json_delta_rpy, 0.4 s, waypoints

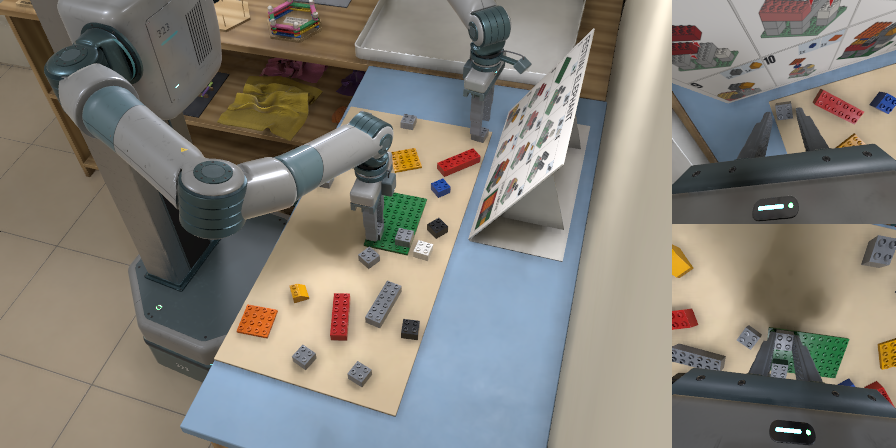R 592 -102 35, 0 0 -100, -11 99 0, 30. L 697 270 50, 0 0 -100, -6 -100 0, 46. Camera 1011 -942 1142, -34 56 -76, 90 43 -8

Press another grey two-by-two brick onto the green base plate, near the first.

{"right": {"position": {"x": -1.3, "y": -0.2, "z": -9.6}, "rotation": {"roll": 0.1, "pitch": -0.2, "yaw": -0.1}, "grip": 0.00}, "left": {"position": {"x": 0.3, "y": -0.2, "z": -0.3}, "rotation": {"roll": 0.1, "pitch": 0.0, "yaw": 0.0}}}
